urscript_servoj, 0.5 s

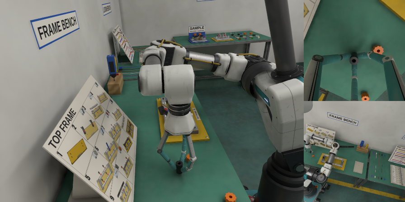R joints 123 3 -87 96 -76 92 85, 434 164 22, 0 0 -100, -99 -17 0, 17, tips 0 -16 199, 13 7 199, -11 7 200. Torso joints 125. Base. Camera 447 650 510, 11 -88 -46, -99 -8 -7
servoj([2.1466, 0.0443, -1.5125, 1.6806, -1.3278, 1.6117, 1.4772])
rq_move(231)
set_thumb([0.000, -0.016, 0.199])
set_index([0.013, 0.007, 0.199])
set_middle([-0.011, 0.007, 0.200])
set_torso([0.125])
set_base([0.000, 0.000, 0.0000])

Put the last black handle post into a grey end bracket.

servoj([2.2022, 0.2302, -1.4460, 1.7458, -1.2503, 1.7033, 1.3846])
rq_move(252)
set_thumb([0.000, -0.010, 0.198])
set_index([0.005, 0.003, 0.196])
set_middle([-0.002, 0.001, 0.196])
set_torso([0.127])
